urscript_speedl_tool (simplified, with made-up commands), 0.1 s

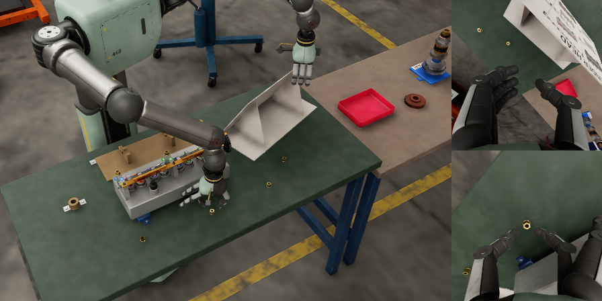R -48 1396 1102, -4 100 2, -100 -5 9, 26, tips 0 -22 145, 23 102 129, 0 21 147, -23 103 129. L 263 1121 1451, 0 100 -1, 13 1 99, 28, tips 0 24 145, 23 -22 146, 0 -22 146, -23 -23 147. Base. Camera 1438, 0 72 70, 100 0 0

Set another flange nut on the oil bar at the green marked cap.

right: speedl(in_tool([-0.005, 0.006, 0.075, 0.00, 0.00, 0.00]), a=5)
right: rq_move(209)
right: set_thumb([0.000, 0.016, -0.009])
right: set_index([0.000, 0.000, 0.000])
right: set_middle([0.000, -0.031, -0.009])
right: set_ring([0.000, 0.000, 0.000])
left: speedl(in_tool([0.000, 0.000, 0.000, 0.00, 0.00, 0.00]), a=5)
left: rq_move(197)
left: set_thumb([0.000, 0.000, 0.000])
left: set_index([0.000, 0.000, 0.000])
left: set_middle([0.000, 0.000, 0.000])
left: set_ring([0.000, 0.000, 0.000])
set_base([0.000, 0.000, 0.00])
